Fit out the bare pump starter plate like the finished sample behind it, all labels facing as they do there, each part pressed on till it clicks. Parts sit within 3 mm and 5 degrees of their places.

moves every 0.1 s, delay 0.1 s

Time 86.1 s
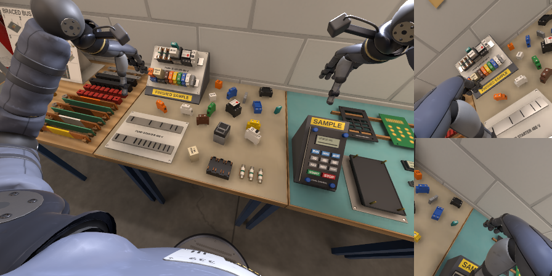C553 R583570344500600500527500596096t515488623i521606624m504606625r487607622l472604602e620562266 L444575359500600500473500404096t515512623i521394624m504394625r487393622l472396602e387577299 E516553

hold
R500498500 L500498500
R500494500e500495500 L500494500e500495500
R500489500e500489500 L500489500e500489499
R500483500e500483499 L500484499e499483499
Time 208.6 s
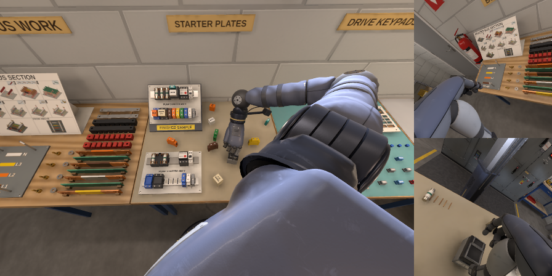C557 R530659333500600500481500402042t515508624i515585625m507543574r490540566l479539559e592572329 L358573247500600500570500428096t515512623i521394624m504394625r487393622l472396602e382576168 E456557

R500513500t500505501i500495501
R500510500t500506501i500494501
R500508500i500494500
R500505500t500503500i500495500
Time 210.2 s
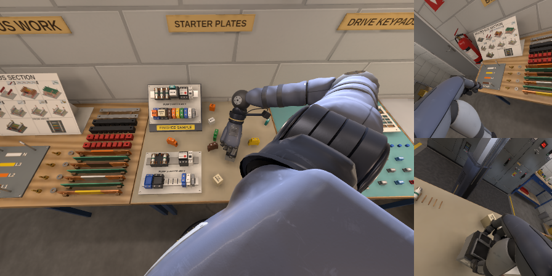C557 R527657333501600500466500406029t515517624i515578625m507544569r490540562l479540556e592572328 L358573247500600500570500428096t515512623i521394624m504394625r487393622l472396602e382576167 E456557

R484486499500519501500m500500497r500501497l500500498
R485488499500518501500
R485490499500518500500t501518497m500500497r500501497l500500498
R485491499500519500500
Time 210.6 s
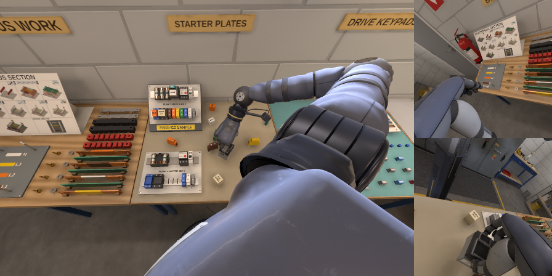C557 R520651333500600500442500419029t515517624i515578625m507544566r490541559l479540553e594564330 L358573247500600500570500428096t515512623i521394624m504394625r487393622l472396602e382576167 E456557

R485493499500519501500
R485493498500519501500m500501499r500501499l500501499
R484494499500518500500
R484494499500518500500
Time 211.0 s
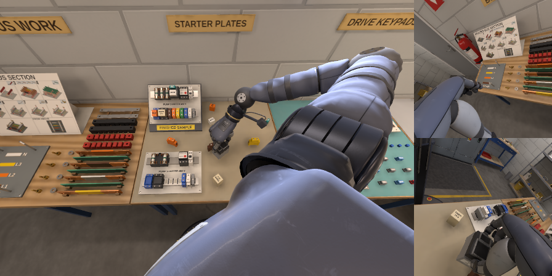C557 R514649332500600500421500438029t515517624i515578625m507544563r490542557l478541552e594559331 L358573247500600500570500428096t515512623i521394624m504394625r487393622l472396602e382576168 E456557

R485495499500519500500m500501499r500501499
R486495498500519500500
R486495498501517500500
R486495499501516500500
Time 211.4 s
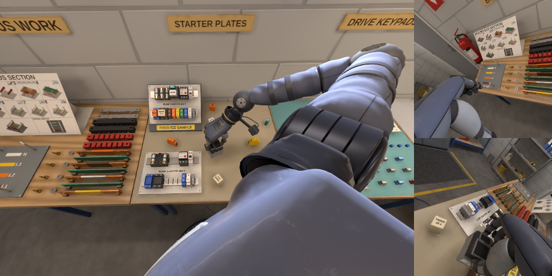C557 R507647332501600500408500461030t515517624i515578625m507545562r490543556l478541551e594557331 L358573247500600500570500428096t515512623i521394624m504394625r487393622l472396602e382576167 E456557

R487496499500516501500
R488496499500515501500
R489496499500514500500
R489496499500513500500
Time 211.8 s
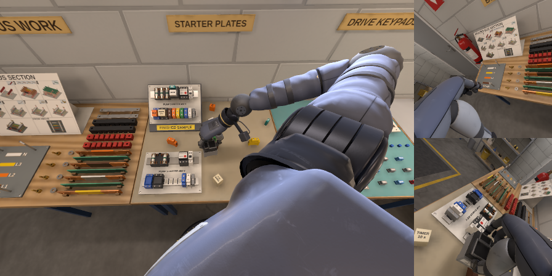C557 R502646332500600500402500483030t515517624i515578625m507545562r490543556l478541551e594558331 L358573247500600500570500428096t515512623i521394624m504394625r487393622l472396602e382576167 E456557

R489496498500514500500
R488496498500515500500
R487495499500516500500
R486495499500517500500
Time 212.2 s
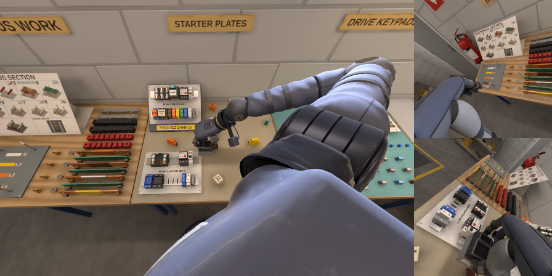C557 R497645331500600500400500503030t515517624i515578625m507545562r490543556l478541551e594563329 L358573247500600500570500428096t515512623i521394624m504394625r487393622l472396602e382576167 E456557

R485495499500518500500
R484495499500519500500
R484495499500519500500
R485495499501519500500
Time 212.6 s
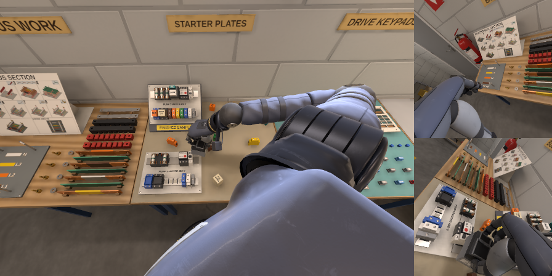C557 R491643331500600500405500530030t515517624i515578625m507545562r490543556l478541551e593578324 L358573247500600500570500428096t515512623i521394624m504394625r487393622l472396602e382576167 E456557

R485495499501519500500
R485495499500518500500
R485495498500518500500
R485495499500519500500
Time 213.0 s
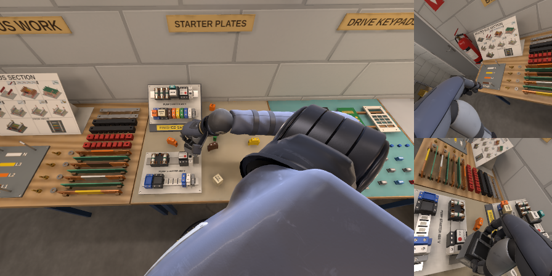C557 R484641331500600500416500555030t515517624i515578625m507545562r490543556l478541551e587595318 L358573247500600500570500428096t515512623i521394624m504394625r487393622l472396602e382576168 E456557

R485495498500519500500
R485495498501518500500
R484496498501518500500
R484496499500518500500
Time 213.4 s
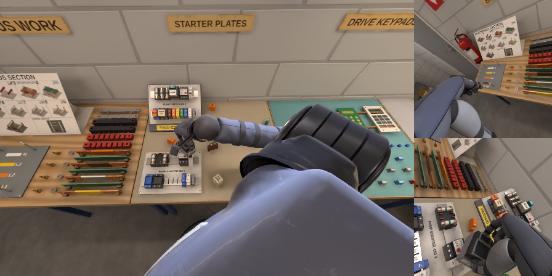C557 R478640330500600500434500575030t515517624i515578625m507545562r490543556l478541551e575610312 L358573247500600500570500428096t515512623i521394624m504394625r487393622l472396602e382576167 E456557

R485497499500518500500
R485498499500518500500
R485499499500519500500e464516492
R485501499500519500500
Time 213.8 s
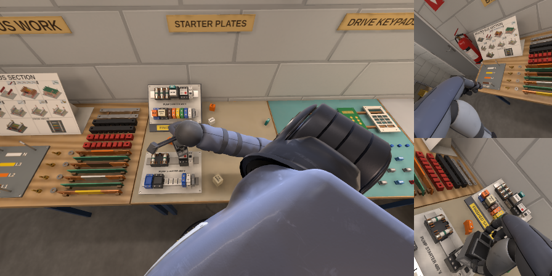C557 R471639330500600500457500590030t515517624i515578625m507545562r490543556l478541551e560619307 L358573247500600500570500428096t515512623i521394624m504394625r487393622l472396602e382576167 E456557

R485502499501518500500
R485504498500518500500
R486509498500517500500
R487513499500515500500
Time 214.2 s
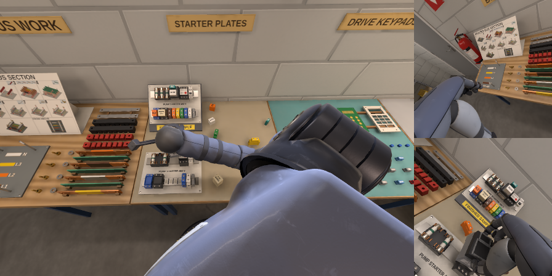C557 R465641329499600500483500599030t515517624i515578625m507545562r490543556l478541551e545624303 L358573247500600500570500428096t515512623i521394624m504394625r487393622l472396602e382576168 E456557

R491517499500511499500
R496517499500507500500
R499511500
hold
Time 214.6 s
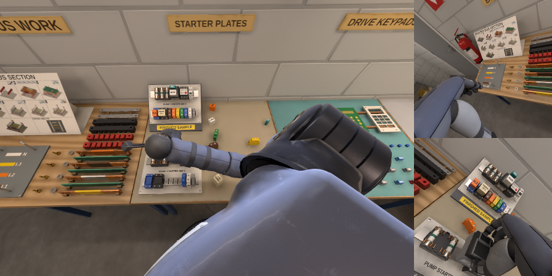C557 R462648329500600500498500600030t515517624i515578625m507545562r490543556l478541551e539627298 L358573247500600500570500428096t515512623i521394624m504394625r487393622l472396602e382575168 E456557

hold
hold
R499507499501500499500
R499515498501501499500
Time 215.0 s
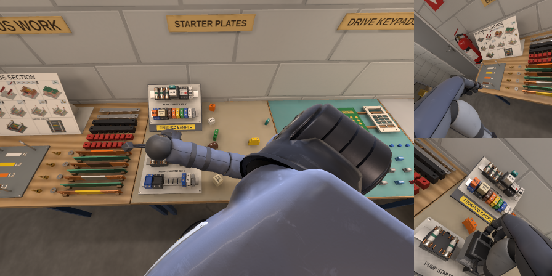C557 R461648329500600500498500600030t515517624i515578625m507545562r490543556l478541551e539627297 L358573247500600500570500428096t515512623i521394624m504394625r487393622l472396602e382576168 E456557

R500519498e503501498
R500518499
R500518500
R500518500
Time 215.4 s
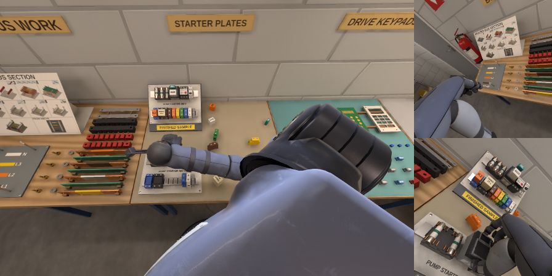C557 R461657329501600501498499600030t515517624i515578625m507545562r490543556l478541551e540627296 L358573247500600500570500428096t515512623i521394624m504394625r487393622l472396602e382575168 E456557

R500514500
R501510500
R501507500
R501506500
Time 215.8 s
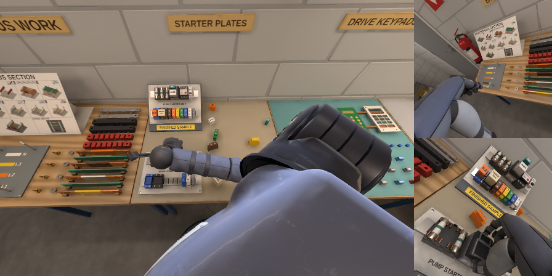C557 R461663329501600501498499600030t515517624i515578625m507545562r490543556l478541551e541628295 L358573247500600500570500428096t515512623i521394624m504394625r487393622l472396602e382575168 E456557

R500503500
hold
hold
R500502500500500499500
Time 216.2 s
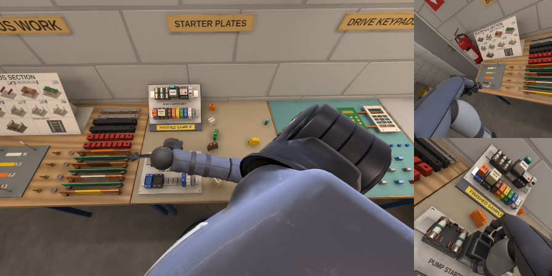C557 R461663329500600501498499600030t515517624i515578625m507545562r490543556l478541551e541628295 L358573247500600500570500428096t515512623i521394624m504394625r487393622l472396602e382576168 E456557

hold
Rt502522496i502478496m500500501
R501504500t503533491i504468491
R501507500t503534490i504466490
R502510500t504536489i505465489
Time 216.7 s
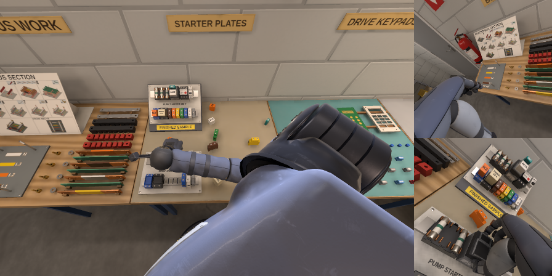C557 R461664329501600501498499600030t515517624i515578625m507545563r490543556l478541551e541628295 L358573247500600500570500428096t515512623i521394624m504394625r487393622l472396602e382576168 E456557

R502513499
hold
R502512500
hold
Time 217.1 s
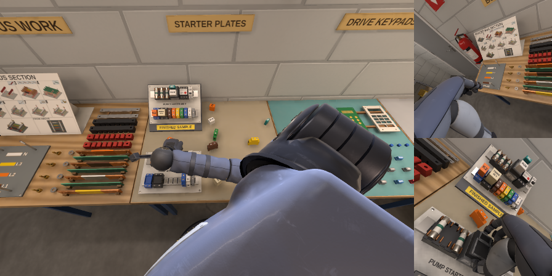C557 R461664330500600502499498600029t515518624i517578625m507545563r490543556l478541551e541628295 L358573247500600500570500428096t515512623i521394624m504394625r487393622l472396602e382576169 E456557

hold
R500506500t502527494i501473494
R499501500t500509499i500491499
R499500500t500499500i500501500
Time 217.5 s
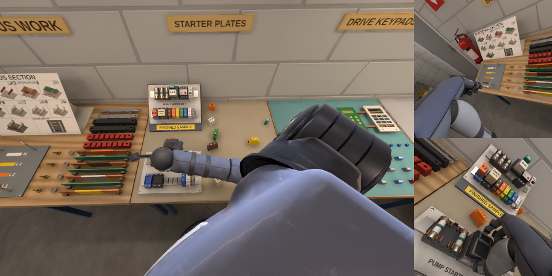C557 R461664330500600502499498600029t515518624i517578625m507545563r490543556l478541551e541628295 L358573247500600500570500428096t515512623i521394624m504394625r487393622l472396602e382576168 E456557

R500498500t500498500i501502500
R501491499t501498500i501503500
R502482500t501497500i501504500e499498507
R507469505500502500500t501494500i500505500m500499505r500500503l500499501e500496510
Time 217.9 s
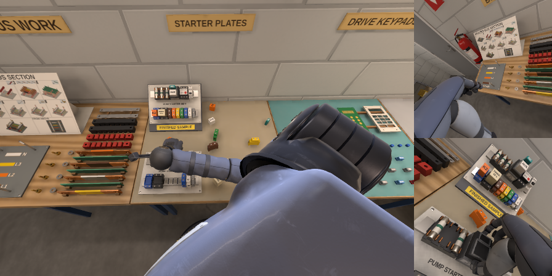C557 R461662329501600501498499600034t515515624i517581625m507545563r490543556l478541551e541628294 L358573247500600500570500428096t515512623i521394624m504394625r487393622l472396602e382575168 E456557

R516460512500505500500t500496500i499503500m500500506r500499504l501498506e501496511
R528465519500509500500i498500500m500500506r500498507e509496510
R539476524500513500500t499506500i498495500m499499507r500498508l501499507e517496508
R546488526500515500500t499513500i499488500e524496504
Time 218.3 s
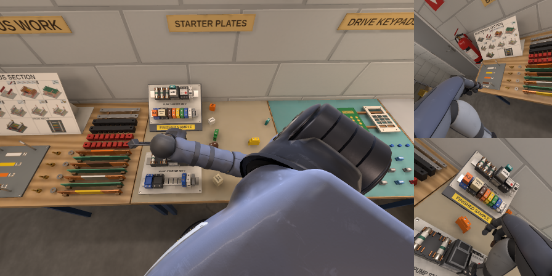C557 R468648333501600501506499600040t515510624i516585625m507545569r490541561l479539556e543626299 L358573247500600500570500428096t515512623i521394624m504394625r487393622l472396602e382575168 E456557

R549496524499516500500t500512500i500488500l500500502e528496500
R550501522500517500500t500510500i500488500m500500501e529496496
R551504519500518499500t500509500i500488500e529495493
R551507515500519499500t500501499i500496499e528495489
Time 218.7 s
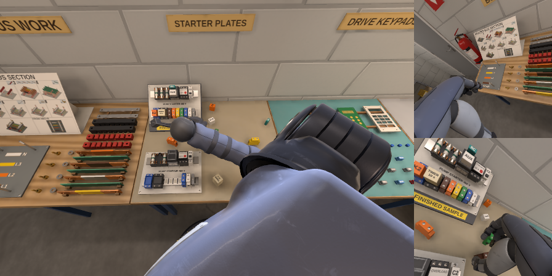C557 R488645344500600500529500596020t515523624i515572625m506543574r490540566l479539560e554625299 L358573247500600500570500428096t515512623i521394624m504394625r487393622l472396602e382575168 E456557

R551507511500519500500t501513497i502486496m500500498r500500498l500500498e527496487
R550507506500519500500t500503500i500497500m500500501r499500500l501500500e525497484
R549507501500519500500t501510498i501490498m500500499r500500499l500500499e523496481
R548507496501519499500t500497502i499504502m500500501r500500501l500500501e521496478
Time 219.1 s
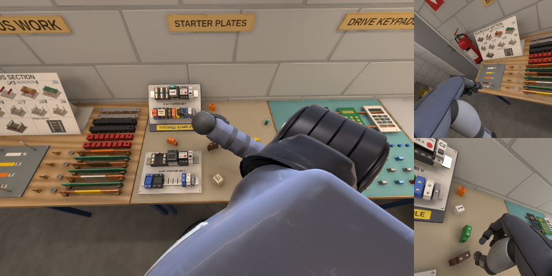C557 R510648348500600500554500584004t515532623i516560624m506543573r490540565l479539559e566623293 L358573247500600500570500428096t515512623i521394624m504394625r487393622l472396602e382575168 E456557

R547507492501519499500t500505499i500496499r500501500e520496476
R545506487500519500500t501514496i502488496m500500497r500500498l500500498e518496473
R544506482500519500500t500498501i500503501m500500501r500500501l501500500e516495469
R543507477500519499500i499508502m500500501r500500501l500500501e515494465
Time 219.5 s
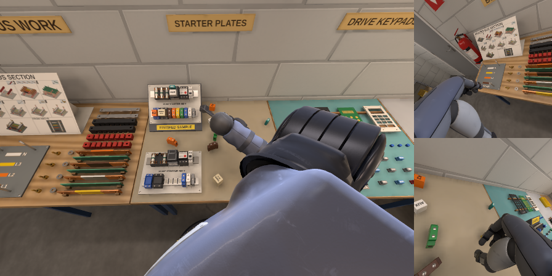C557 R530651345500600500575500566000t516537623i516556623m506543573r490541565l478539559e575621283 L358573247500600500570500428096t515512623i521394624m504394625r487393622l472396602e382575168 E456557

R542507473500519499500e514493462
R541507468500519500500e512491459
R539507464500519500500e511489455
R537508461500518500500e508487453
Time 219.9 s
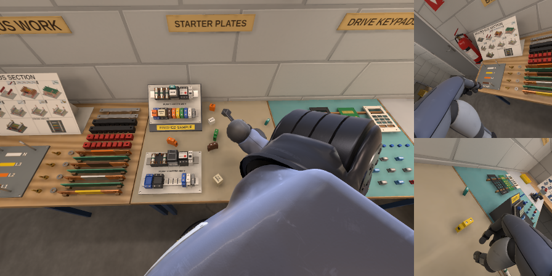C557 R548654334500600500590500543007t515531625i516563625m506544574r490540566l478539560e581618266 L358573247500600500570500428096t515512623i521394624m504394625r487393622l472396602e382576168 E456557

R534509459500517500500e505484452
R531512457500516500500e502482451
R529516457500515499500e499480453
R524522462500513499500e496482460
